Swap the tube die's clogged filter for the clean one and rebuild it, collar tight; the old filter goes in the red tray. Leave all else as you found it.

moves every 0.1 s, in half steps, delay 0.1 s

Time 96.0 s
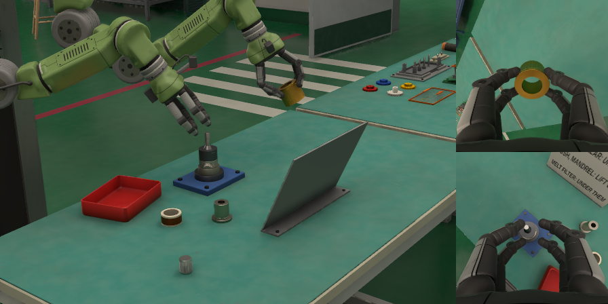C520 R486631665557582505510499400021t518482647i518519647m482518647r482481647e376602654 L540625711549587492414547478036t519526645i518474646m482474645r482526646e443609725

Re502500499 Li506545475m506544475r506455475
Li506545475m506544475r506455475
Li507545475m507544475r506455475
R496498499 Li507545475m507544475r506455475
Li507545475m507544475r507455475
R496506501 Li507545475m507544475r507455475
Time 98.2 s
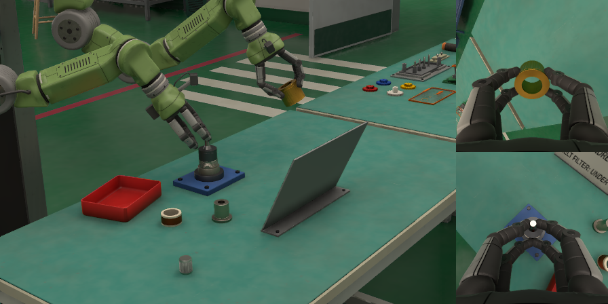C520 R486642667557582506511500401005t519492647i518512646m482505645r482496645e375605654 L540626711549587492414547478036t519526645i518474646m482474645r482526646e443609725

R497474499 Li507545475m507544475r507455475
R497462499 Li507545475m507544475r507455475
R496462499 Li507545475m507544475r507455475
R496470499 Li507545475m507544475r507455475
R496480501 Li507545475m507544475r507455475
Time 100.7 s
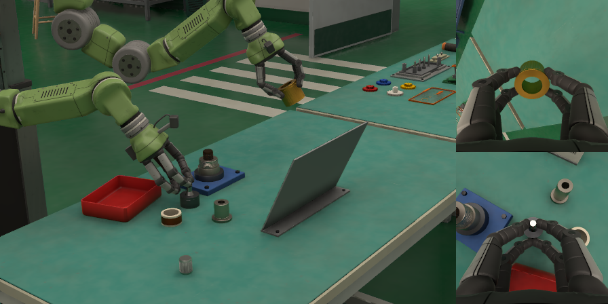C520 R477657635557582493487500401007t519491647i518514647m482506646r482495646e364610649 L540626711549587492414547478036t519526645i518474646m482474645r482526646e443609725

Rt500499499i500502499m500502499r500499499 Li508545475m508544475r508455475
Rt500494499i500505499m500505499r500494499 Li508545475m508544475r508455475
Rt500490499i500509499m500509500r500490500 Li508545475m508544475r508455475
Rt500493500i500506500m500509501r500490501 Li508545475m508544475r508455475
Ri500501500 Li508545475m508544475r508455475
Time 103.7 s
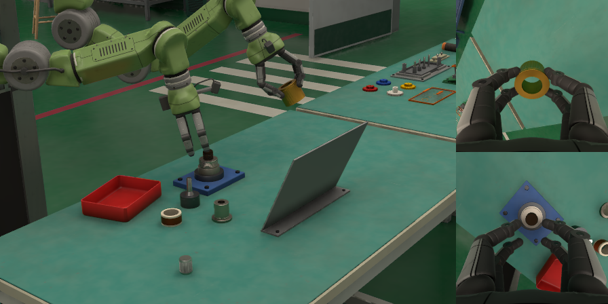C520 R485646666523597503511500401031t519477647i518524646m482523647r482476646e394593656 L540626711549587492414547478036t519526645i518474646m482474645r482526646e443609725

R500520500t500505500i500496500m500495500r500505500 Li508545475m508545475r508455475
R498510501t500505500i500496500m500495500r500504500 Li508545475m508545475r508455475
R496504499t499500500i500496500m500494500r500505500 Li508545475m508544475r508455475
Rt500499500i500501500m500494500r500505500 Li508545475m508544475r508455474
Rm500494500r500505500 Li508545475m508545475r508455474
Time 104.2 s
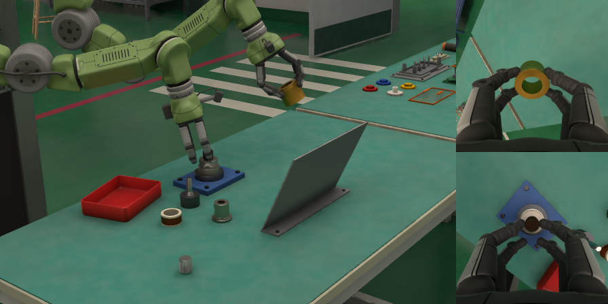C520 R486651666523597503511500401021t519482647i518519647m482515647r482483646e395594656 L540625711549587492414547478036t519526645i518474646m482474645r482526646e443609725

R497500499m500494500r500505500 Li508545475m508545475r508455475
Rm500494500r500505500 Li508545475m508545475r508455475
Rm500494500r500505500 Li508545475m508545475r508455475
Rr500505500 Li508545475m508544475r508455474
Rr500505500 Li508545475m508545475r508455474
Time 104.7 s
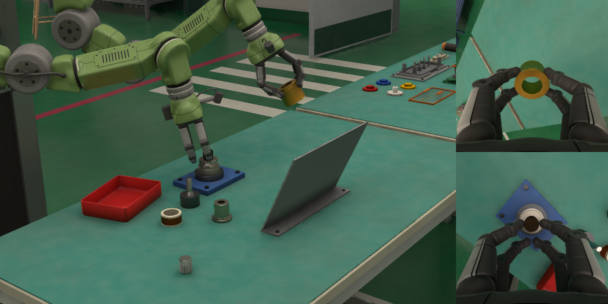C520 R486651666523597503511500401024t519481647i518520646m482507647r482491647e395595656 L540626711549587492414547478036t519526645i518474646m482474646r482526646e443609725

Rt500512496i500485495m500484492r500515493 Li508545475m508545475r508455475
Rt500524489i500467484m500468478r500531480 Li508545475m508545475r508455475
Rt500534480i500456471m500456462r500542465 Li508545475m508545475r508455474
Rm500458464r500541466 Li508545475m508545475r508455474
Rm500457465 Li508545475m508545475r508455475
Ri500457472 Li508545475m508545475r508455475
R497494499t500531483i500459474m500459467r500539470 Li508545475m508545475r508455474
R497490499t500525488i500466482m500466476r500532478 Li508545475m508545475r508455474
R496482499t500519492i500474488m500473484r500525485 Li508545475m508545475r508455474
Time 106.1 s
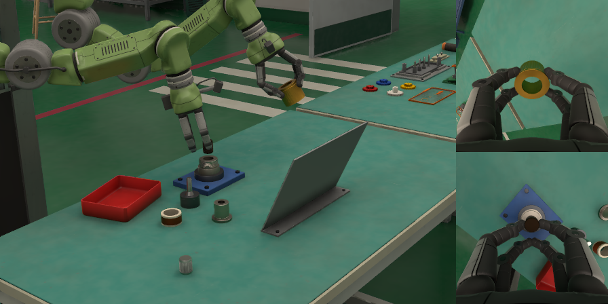C520 R486644666523597503511500401017t518484646i518517646m482504646r482495646e395592656 L540625711549587492414547478036t519526645i518474646m482474646r482526646e443609725

R496486501t500532481i500457471m500457464r500541467 Li508545475m508545475r508455475
Li508545475m508545475r508455475
Li508545475m508545475r508455474
Li508545475m508545475r508455474
R495498497 Li509545475m508545475r508455474
R484500490500504500500 Li509545475m508545475r508455475
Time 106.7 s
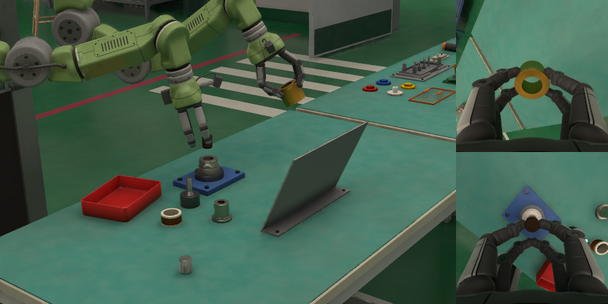C520 R486642666523597503511500401017t518484646i518517646m482504646r482495645e395591656 L540626711549587492414547478036t519526645i518474646m482474646r482526646e443609725

R471504482500508500500 Li509545475m508545475r508455475
R447508467500514500500e454526488 Li509545475m508545475r508455474
R425512451500520500500 Li509545475m508545475r508455474
R409516441500526500500 Li509545475m509545475r508455474
R406516438500528500500 Li509545475m509545475r508455475
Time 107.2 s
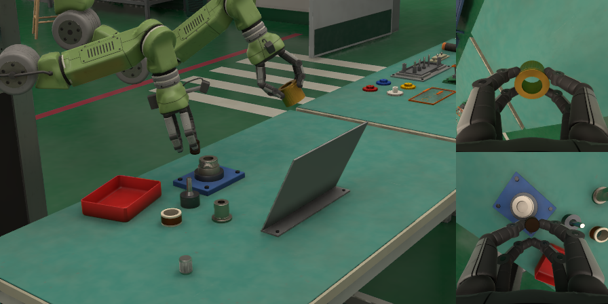C520 R477644660523597501502500400017t518484646i518517646m482504646r482495645e386595654 L540626711549587492414547478036t519526645i518474646m482474646r482526646e443610725

R404518437500530500500 Li509545475m509545475r508455475
R404518437499528503500 Li509545475m509545475r508455474
R406518438499528503500e420520493 Li509545475m509545475r508455474e502498499
R414518442499526503500e427526496 Li509545475m509545475r508455474e502496499
R432514453500520500500e443520500 Li509545475m509545475r508455475e500496500
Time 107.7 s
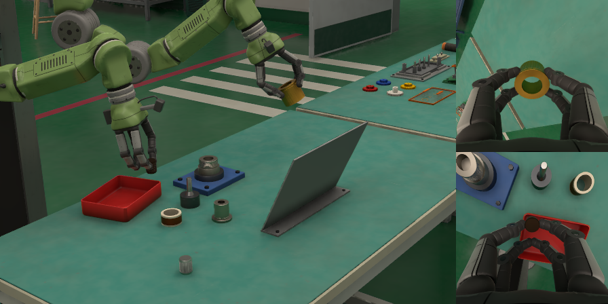C520 R453648644523597495477500403017t518484646i518517646m482504646r482495645e363600650 L540625711549587492414547478036t519526645i518474646m482474646r482526646e443609725

R451508468500514500500 Li509545475m509545475r508455475
R474504483 Li509545475m509545475r509455474
Li509545475m509545475r509455474
Li509545475m509545475r509455474
Li509545475m509545475r509455475
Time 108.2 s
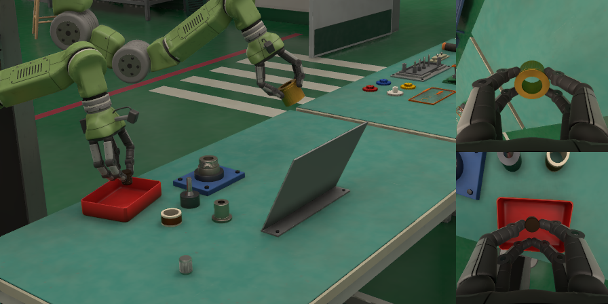C520 R443651637522597493467501406017t518484646i518517646m482504646r482495645e353603651 L540625711549587492414547478036t519526645i518474646m482474646r482526646e443609725

R496500499 Li509545475m509545475r509455475
R496512499t501531482i499456470 Li509545475m509545475r509455474
R496526501 Li509545475m509545475r509455474
R498542501 Li509545475m509545475r509455474
R498548501 Li509545475m509545475r509455474
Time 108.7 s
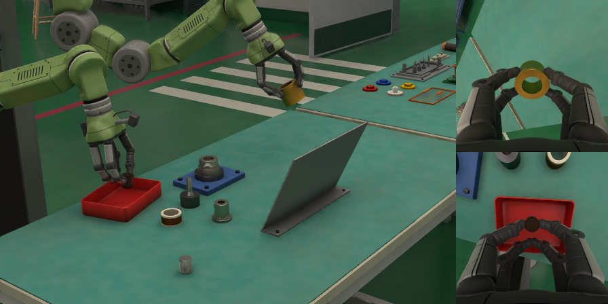C520 R443653637521597493467500406017t519484646i518517646m482504646r482495645e353603651 L540625711549587492414547478036t519526645i518474646m482474646r482526646e443609725

R498542501 Li509545475m509545475r509455474
R496530501t499526487i499463478m500464473r500535475 Li509545475m509545475r509455474
R496518499t500510496i500484494m500484492r500515493 Li509545475m509545475r509455475
R496510499t500499500i500500501m500500501r500500501 Li509545475m509545475r509455475
Ri500501500m500501500r500499500 Li509545475m509545475r509455474
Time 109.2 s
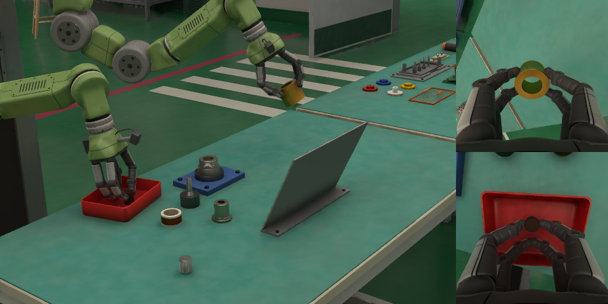C520 R443663637521597493467500406017t519484646i518517646m482504646r482494646e353606651 L540626711549587492414547478036t519526645i518474646m482474646r482526646e443609725

Rt500499500i500502500m500501499r500499499 Li509545475m509545475r509455474
Rt500499500i500502500m500501499r500499499 Li509545475m509545475r509455474
Rt500495500i500504500m500505500r500495500 Li509545475m509545475r509455474
Rt500489500i500510500m500515500r500484500 Li509545475m509545475r509455474
R498498501t500491500i500508500m500518500 Li509545475m509545475r509455474
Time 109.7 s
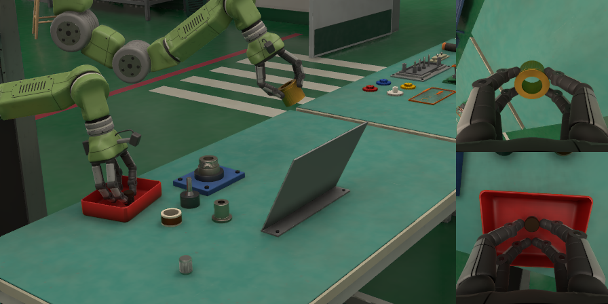C520 R443663637522597493467500406025t519480646i518521646m482507647r482491646e352607651 L540626711549587492414547478036t519526645i518474646m482474646r482526646e443609725

Rt500497500i500504500r500488500 Li509545475m509545475r509455474
Rt500502500i500499500 Li509545475m509545475r509455474
Ri500497500 Li509545475m509545475r509455474
Ri500498500 Li509545475m509545475r509455474
R497498499 Li509545475m509545475r509455474
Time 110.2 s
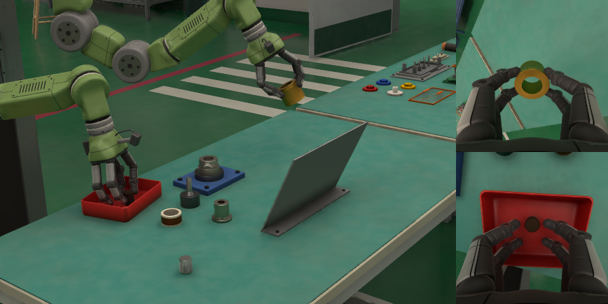C520 R443663637522597493467500406036t519474646i518526646m482525647r482475646e353606651 L540626711549587492414547478036t519526645i518474646m482474646r482526646e443609725

R497490499 Li509545475m509545475r509455474
R497480499 Li509545475m509545475r509455474
R501462489 Li509545475m509545475r509455474
R509450476500502500500 Li509545475m509545475r509455474
R520446451499506498500 Li509545475m509545475r509455474
R531452429497508499500 Li509545475m509545475r509455475
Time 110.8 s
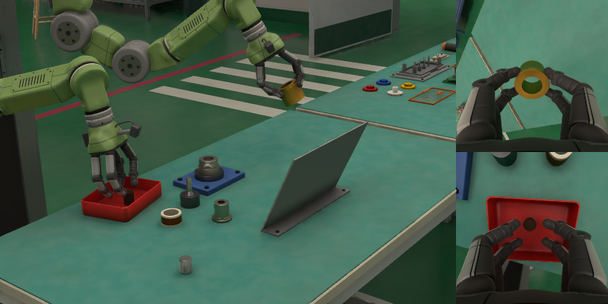C520 R444657635522597493467500406036t519474646i518525646m482525647r482475646e354604650 L540625711549587492414547478036t519526645i518474646m482474646r482526646e443609725

R538462412497510499500 Li509545475m509545475r509455475
R542474404497510499500 Li509545475m509545475r509455474
R543490400499510496500 Li509545475m509545475r509455474
R545502399499510496500 Li509545475m509545475r509455474
R545510399496512495500 Li509545475m509545475r509455474
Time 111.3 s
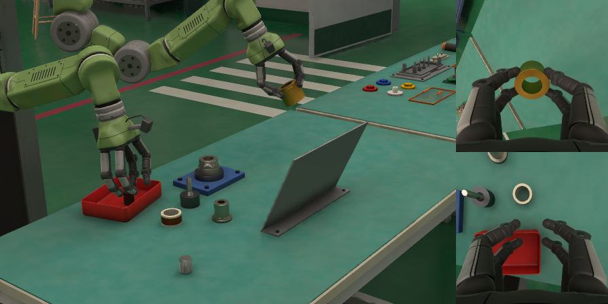C520 R454649613522597490459500409036t519474646i518525646m482525647r482475646e368601644 L540626711549587492414547478036t519526645i518474646m482474646r482526646e443609725

R547512398496512495500 Li509545475m509545475r509455474
R544514397497510497500 Li509545475m509545475r509455474
R544514397497510497500 Li509545475m509545475r509455474
R546514397496510495500 Li509545475m509545475r509455474
R545514401496512495500 Li509545475m509545475r509455475
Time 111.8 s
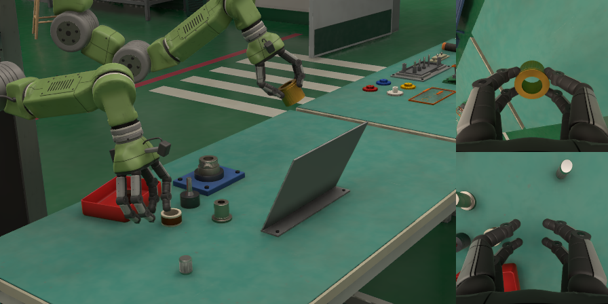C520 R466652587523596487451500413036t519474646i518525646m482525647r482475646e384598632 L540625711549587492414547478036t519526645i518474646m482474646r482526646e443609725

R542512408496510495500 Li509545475m509545475r509455475
R533510422498508494500 Li509545475m509545475r509455474
R522506446499506496500 Li509545475m509545475r509455474
R512504471 Li509545475m509545475r509455474
R503502491 Li509545475m509545475r509455475
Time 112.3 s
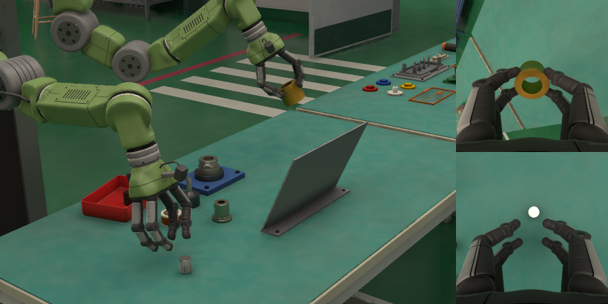C520 R477655565524596484444501417036t519474646i518525646m482525647r482475646e397592619 L540626711549587492414547478036t519526645i518474646m482474646r482526646e443609725

R497500499497500499500 Li509545475m509545475r509455475
Li509545475m509545475r509455474
Li509545475m509545475r509455474
R498498501 Li509545475m509545475r509455474
Li509545475m509545475r509455475
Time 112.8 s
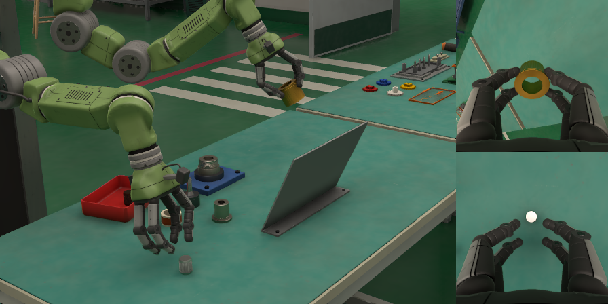C520 R477655564524595483444500417036t519474646i518525646m482525647r482475646e398591618 L540625711549587492414547478036t519526645i518474646m482474646r482526646e442609725

R498498501 Li509545475m509545475r509455475
R498498501 Li509545475m509545475r509455474
Li509545475m509545475r509455474
R498498501 Li509545475m509545475r509455474
Li509545475m509545475r509455475
Li509545475m509545475r509455475
R497502499 Li509545475m509545475r509455474
R499508498 Li509545475m509545475r509455474
R503518495t499504500i500496500m500495500r500504500 Li509545475m509545475r509455474
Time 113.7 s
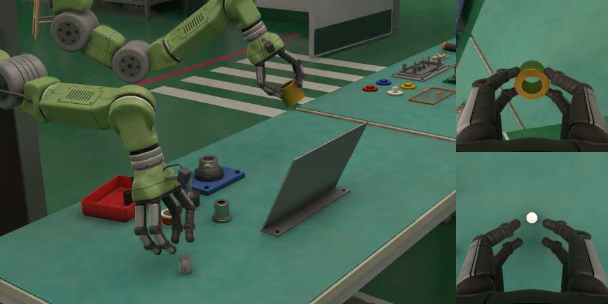C520 R478656564525595483444500417036t519474646i518525646m482525647r482475646e398591618 L540626711549587492414547478036t519526645i518474646m482474646r482526646e443609725

R506528494 Li509545475m509545475r509455475
R506532494t500504500i500496500m500495500r500504500 Li509545475m509545475r509455475
R501528497t500504500i500496500m500495500r500504500 Li509545475m509545475r509455474
R498518501t500504500i500496500m500495500r500504500 Li509545475m509545475r509455474
R498508501t500504500i500496500m500495500r500504500 Li509545475m509545475r509455474
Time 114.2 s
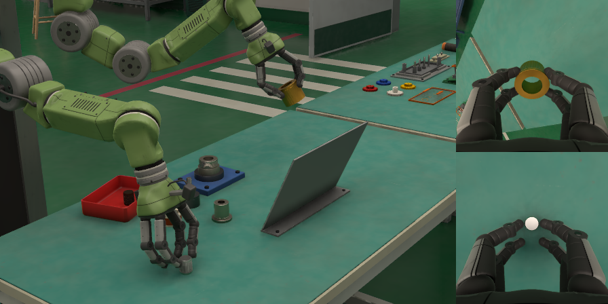C520 R479663562524596483444500417024t518480646i518520646m482519647r482480646e401592616 L540626711549587492414547478036t519526645i518474646m482474646r482526646e443609725

Rt500504500i500496500m500495500r500504500 Li509545475m509545475r509455475
Rt500499500i500501500m500495500r500504500 Li509545475m509545475r509455475
R496500499m500495500r500504500 Li509545475m509545475r509455474
Rm500495500r500504500 Li509545475m509545475r509455474
Rm500495500r500504500 Li509545475m509545475r509455474
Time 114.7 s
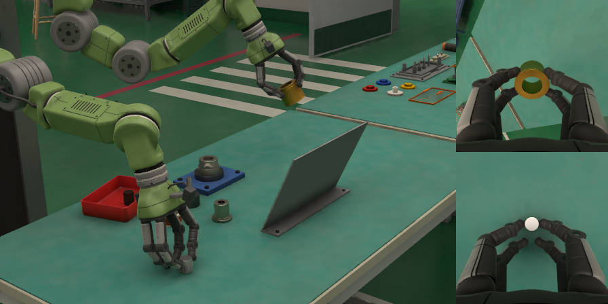C520 R480664562525595483444500417023t518481646i518520646m482512647r482486646e401592616 L540626711549587492414547478036t519526645i518474646m482474646r482526646e443609725

Rm500495500r500504500 Li509545475m509545475r509455475
Rm500495500r500504500 Li509545475m509545475r509455475
Rr500504500 Li509545475m509545475r509455474
Rr500504500 Li509545475m509545475r509455474
Rr500505500 Li509545475m509545475r509455474
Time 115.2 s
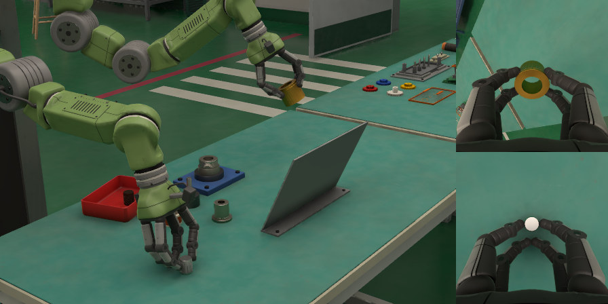C520 R480664562525595483444500417024t518481646i518520646m482506647r482491647e401592616 L540625711549587492414547478036t519526645i518474646m482474646r482526646e443609725

Rt500504499i500494499m500493497r500506498 Li509545475m509545475r509455475
Rt500500501i500500501m500498499r500501499 Li509545475m509545475r509455475
Rt500501500i500499500r500503499 Li509545475m509545475r509455474
Rt500513495i500482492m500480489r500520490 Li509545475m509545475r509455474
R496498501t500525487i500465480m500464475r500536476 Li509545475m509545475r509455475
Rt500532481i500456471m500456463r500544464 Li509545475m509545475r509455475
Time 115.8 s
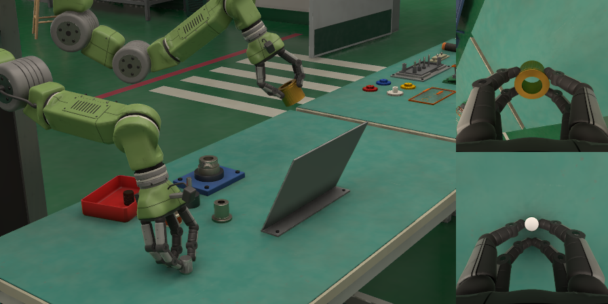C520 R480664562524595483444500417018t518483646i518517646m482504646r482494646e401592616 L540626711549587492414547478036t519526645i518474646m482474646r482526646e443609725

Rt500531482i500458472r500543465 Li509545475m509545475r509455474
Li509545475m509545475r509455474
Ri500457473 Li509545475m509545475r509455475
Li509545475m509545475r509455475
Li509545475m509545475r509455474
R496496499 Li509545475m509545475r509455474
Li509545475m509545475r509455475
Li509545475m509545475r509455475
R496498501 Li509545475m509545475r509455474
Li509545475m509545475r509455474
R496496501 Li509545475m509545475r509455475
R498488501 Li509545475m509545475r509455475
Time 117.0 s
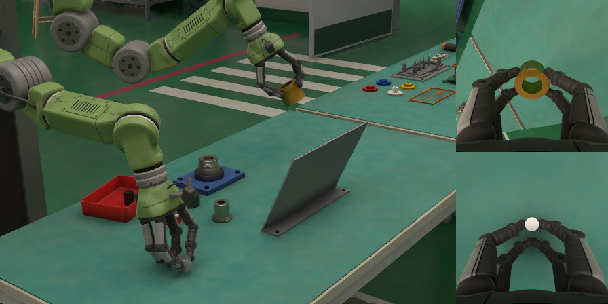C520 R479664562524595483444500417016t518484645i518517645m482504646r482495646e400592616 L540626711549587492414547478036t519526645i518474646m482474646r482526646e443609725

R498478507 Li509545475m509545475r509455475
R498468526500496500500e494504515 Li509545475m509545475r509455474
R499466549500490500500e488512527 Li509545475m509545475r509455474
R502466577500484500500e483518539 Li509545475m509545475r509455475
R503468598500480500500e480518547 Li509545475m509545475r509455475
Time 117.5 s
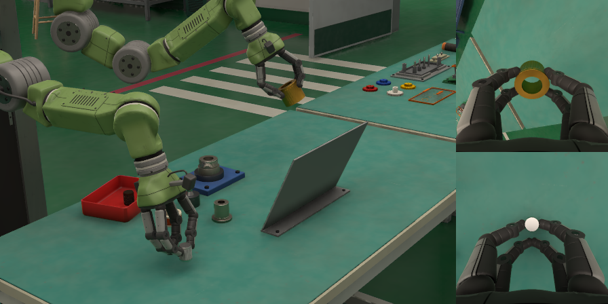C520 R480658567525595484446500416016t518484645i518517645m482504646r482495646e399593619 L540626711549587492414547478036t519526645i518474646m482474646r482526646e442609725

R502472609502478499500e480514549 Li509545475m509545475r509455475e500498500
R503474611502478499500 Li509545475m509545475r509455474
R505474610500478500500 Li509545475m509545475r509455474
R505474612501478502500 Li509545475m509545475r509455475
R505472612503478501500 Li509545475m509545475r509455475
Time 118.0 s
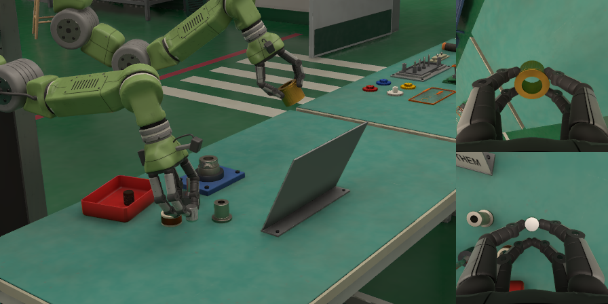C520 R481651594528595488462499407016t518484645i518517645m482504646r482495646e393597632 L540626711549587492414547478036t519526645i518474646m482474646r482526646e442608725

R505474610502478499500 Li509545475m509545475r509455475
R505472610502476499500 Li509545475m509545475r509455474
R503474613501476502500 Li509545475m509545475r509455474
R505476612501478502500 Li509545475m509545475r509455475
R505484612502478499500 Li509545475m509545475r509455475
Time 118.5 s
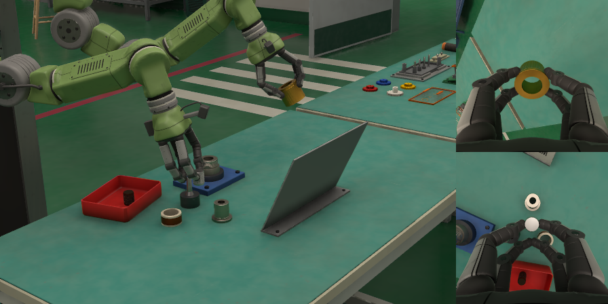C520 R483644622530595494482499402016t518484645i518517645m482504646r482495646e390597642 L540625711549587492414547478036t519526645i518474646m482474646r482526646e442608725

R505494610502478499500 Li509545475m509545475r509455475
R503502611502478499500 Li509545475m509545475r509455474
R503508611502478499500 Li509545475m509545475r509455474
R503512606502478499500 Li509545475m509545475r509455475
R503514587500482500500 Li509545475m509545475r509455475
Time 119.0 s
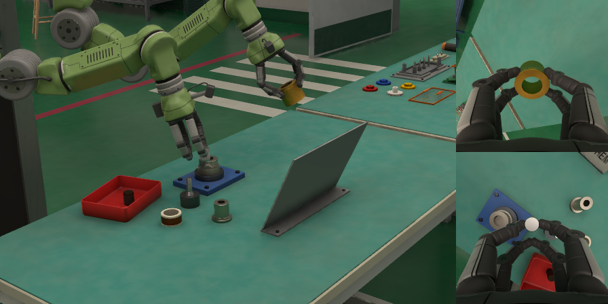C520 R485644651530595500501500400016t518484645i518517645m482504646r482495646e389596651 L540626711549587492414547478036t519526645i518474646m482474646r482526646e442608725

R502516563500488500500 Li509545475m509545475r509455475
R499514536502492499500 Li509545475m509545475r509455474
R499510515 Li509545475m509545475r509455474
Li509545475m509545475r509455475
R496500499 Li509545475m509545475r509455475
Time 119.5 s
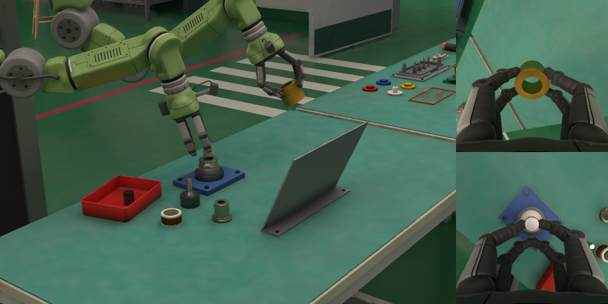C520 R486648666530595503511500401016t518484645i518517645m482504646r482495646e391597656 L540626711549587492414547478036t519526645i518474646m482474646r482526646e442608725

Li509545475m509545475r509455475
Li509545475m509545475r509455474
Li509545475m509545475r509455474
Li509545475m509545475r509455475
R496500499 Li509545475m509545475r509455475
R496502501 Li509545475m509545475r509455475
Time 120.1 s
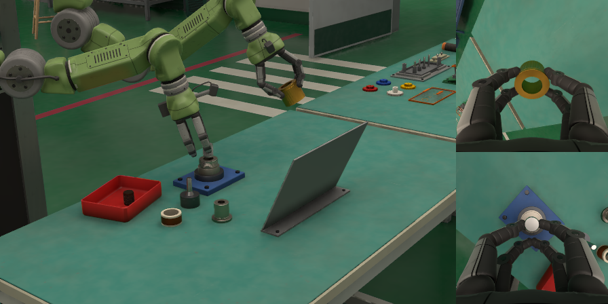C520 R486648666530595503511500401016t518484645i518517645m482504646r482495646e391597656 L540626711549587492414547478036t519526645i518474646m482474646r482526646e442608725

R496504501 Li509545475m509545475r509455474
R496506501 Li509545475m509545475r509455474
R496508501 Li509545475m509545475r509455475
R498508501 Li509545475m509545475r509455475
R497508499 Li509545475m509545475r509455475
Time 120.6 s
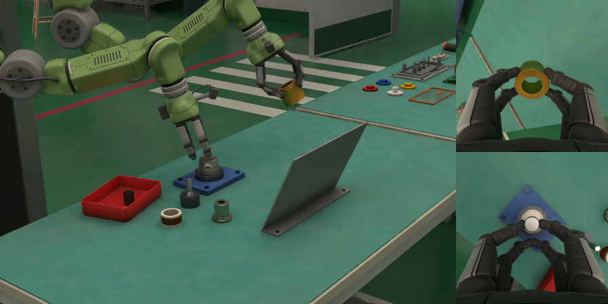C520 R486650667530595503511500401016t518484645i518517645m482504646r482495646e390598656 L540626711549587492414547478036t519526645i518474646m482474646r482526646e442608725

R497510499 Li509545475m509545475r509455474
R496510499 Li509545475m509545475r509455474
Li509545475m509545475r509455475
R496502499 Li509545475m509545475r509455475
Li509545475m509545475r509455475
Li509545475m509545475r509455474
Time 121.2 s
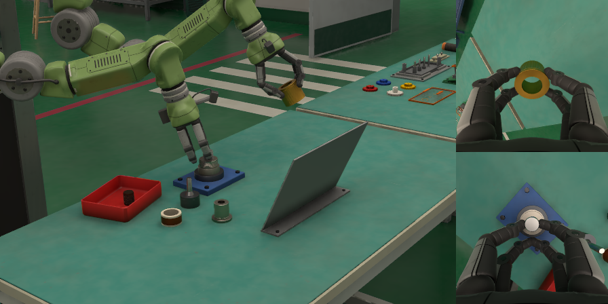C520 R486652666530595503511500401016t518484645i518517645m482504646r482495646e390599656 L540625711549587492414547478036t519526645i518474646m482474646r482526646e442608725

Li509545475m509545475r509455474
Li509545475m509545475r509455475
Rt500520490i500470484m500469479r500531480 Li509545475m509545475r509455475
Rt500505499i500492498m500492497r500508497 Li509545475m509545475r509455475
R497500499t500499500i500501500m500501500r500499500 Li509545475m509545475r509455474
Rt500499500i500501500 Li509545475m509545475r509455474
Rt500499499i500501500m500501499r500499499 Li509545475m509545475r509455475
Rt500498499i500502500m500501499r500499499 Li509545475m509545475r509455475
Rt500493500i500507500m500508500r500491500 Li509545475m509545475r509455475
Rt500488501i500510500m500516500r500483500 Li509545475m509545475r509455474
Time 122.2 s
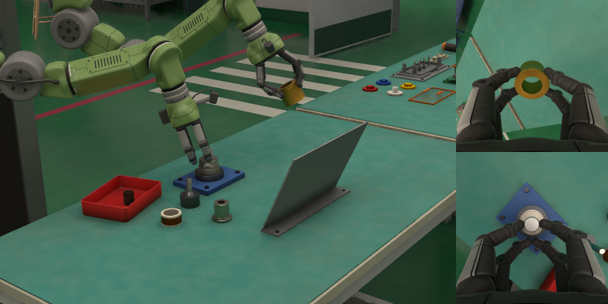C520 R486652666530595503511500401024t518480645i518520646m482507646r482491646e390599656 L540626711549587492414547478036t519526645i518474646m482474646r482526646e442608725

R496496501t500492502i500509501m500517501 Li509545475m509545475r509455474
R496494501t500497501i500504501m500512500 Li510545475m509545475r509455475
R496488499t500503501i500497501m500499500r500502501 Li510545475m509545475r509455475
R496472495t500509500i500490500r500504500 Li510545475m509545475r509455475
R493460485499504496500t500505500i500495500m500496500r500504500 Li510545475m509545474r509455474
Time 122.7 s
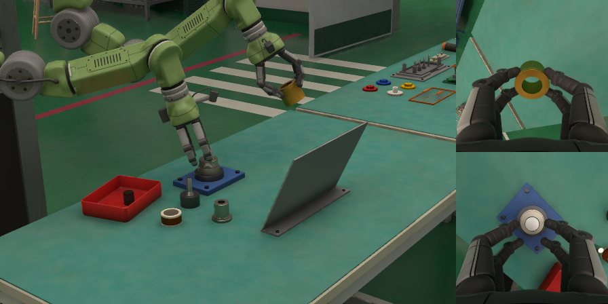C520 R486651666530595503511500401038t518473647i518527647m482522647r482478647e390598656 L540626711549587492414547478036t519526645i518474646m482474646r482526646e442608725

R484456465501508489500t500505500i500495500r500502500e475508489 Li510545475m509545474r509455474
R474466441501512483500t500503499i500495499m500494498r500506499e454522481 Li510545475m509545475r509455475
R468486416501518477500t500501500i500499500m500499500r500500501e433532476 Li510545475m509545475r509455475
R464500402500522473500t500503499i500497499m500497499r500503499e423538477 Li510545475m509545475r509455475e504498499
R463512401500522473500t500508497i500489496m500490496r500511496 Li510545475m509545474r509455474
